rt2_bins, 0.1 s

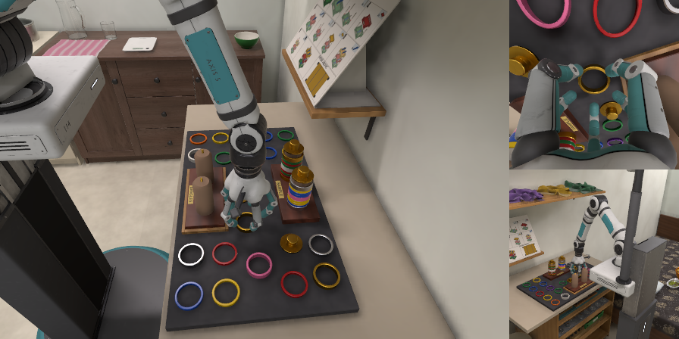R 522 -97 878, 0 0 -100, -28 96 0, 66, tips 0 -41 147, 38 -12 147, 24 33 147, -24 33 146, -38 -12 147. Base. Camera 473 -573 1464, 10 73 -67, 99 -11 3

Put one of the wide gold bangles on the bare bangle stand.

0 128 128 123 128 128 128 158 128 129 127 126 129 127 127 126 127 129 126 127 130 129 127 128 128 128
